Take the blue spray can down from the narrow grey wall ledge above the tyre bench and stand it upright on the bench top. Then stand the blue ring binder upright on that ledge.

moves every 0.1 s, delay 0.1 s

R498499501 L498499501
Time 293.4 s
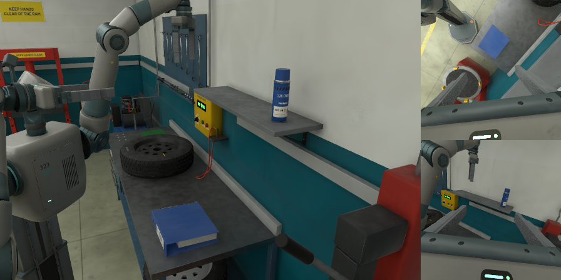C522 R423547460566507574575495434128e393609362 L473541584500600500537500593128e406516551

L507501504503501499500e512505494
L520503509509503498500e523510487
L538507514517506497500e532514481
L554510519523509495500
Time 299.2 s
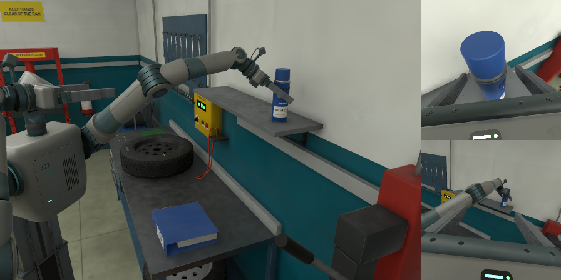C522 R423547460566507574575495434128e393609362 L579575560581559502502500400128e448551522

L499500501500500500460
L498499501500500500460
L498500501499500500460
L498499501499500500460
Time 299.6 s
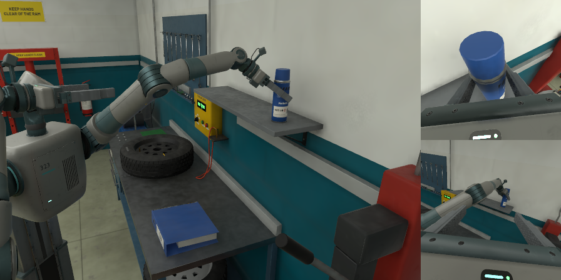C522 R423547460566507574575495434128e393609362 L580576559581559502502500400074e449551523

L498499501500500500490
L498497501500500500490
L494489501500500500490
L490480501
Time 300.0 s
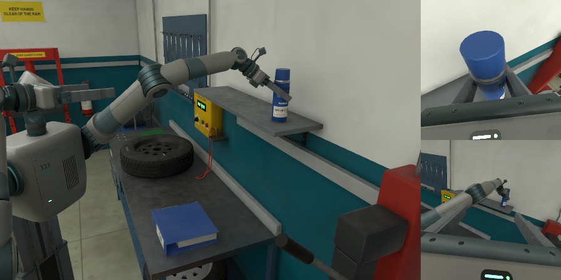C522 R423547460566507574575495434128e393609362 L580576560581559502502500400063e449551523

L484477501
L480482500
L483490500
hold
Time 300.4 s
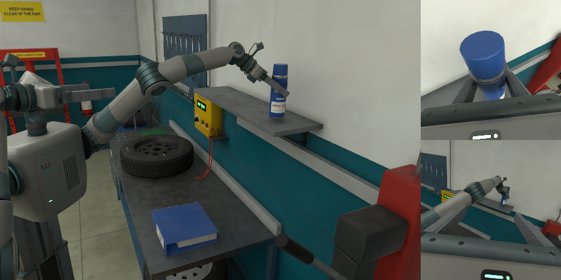C522 R424547460566507574575495434128e393609362 L576570560581559502502500400063e446549522

hold
hold
hold
L486496506500503500500e493491503
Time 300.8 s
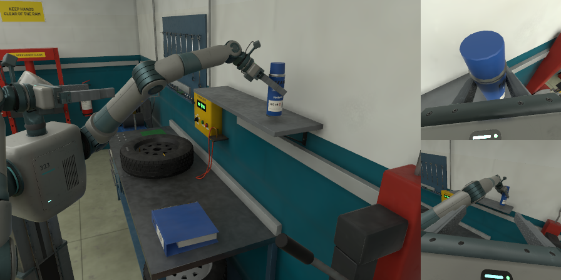C522 R423547460566507574575495434128e393609362 L574570559581559502502500400063e445548521

L471492511500505500500e483481504
L453488517499508500500e472471505
L441487521499509500500e467468507
L436489526500509501500e464468510
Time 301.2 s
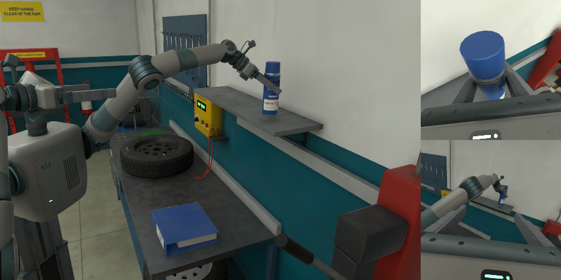C522 R424547460566507575575495434128e393609362 L568568562581559498497500400063e439542521

L435493528500508501500e464470513
L437499531500507502500e467473514
L439505532500506502500e469476515
L442513535e472479515
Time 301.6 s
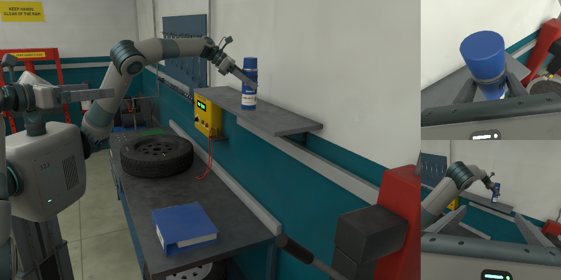C522 R423547460566507574575495434128e393609362 L545566571580558489487500401063e425530525

L445521537500501500500
L450532538500498499500
L457541537500495499500
L464550534500492500500e498498505
